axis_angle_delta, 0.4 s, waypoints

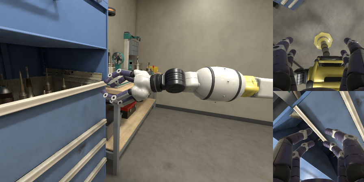R 1096 -28 156, 81 53 -23, -49 42 -76, 50, tips 30 -38 235, 29 38 235, -29 33 233, -29 -31 233. L 439 159 400, 0 -1 -100, 0 -100 1, 202, tips 29 117 235, 29 -117 235, -29 -117 235, -29 117 235. Camera 484 253 310, 78 -59 -23, -59 -81 5

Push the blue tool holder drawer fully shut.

right position: -2.6 -1.6 0.5; rotation: 0.33 0.02 0.94 1.2; gripper: 5.0; thumb: 0.0 0.0 0.0; index: 0.0 0.0 0.0; middle: 0.0 0.5 0.1; ring: 0.0 -0.7 0.2
left position: 0.1 0.0 0.0; rotation: 1.00 0.01 -0.05 0.3
